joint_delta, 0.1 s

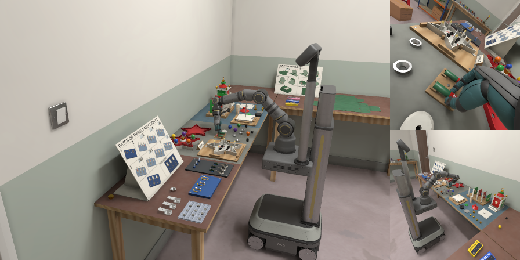R joints 4 38 -1 73 36 86 -99, 496 62 800, -21 -1 -98, 1 100 -1, 2, tips 13 29 104, 13 51 105, 6 37 59. Torso joints 350. Base. Camera -93 2070 1640, 33 -87 -37, -93 -36 -1

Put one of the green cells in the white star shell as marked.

R500500500500500500500498t500508498i501492497m500500498 B500500500
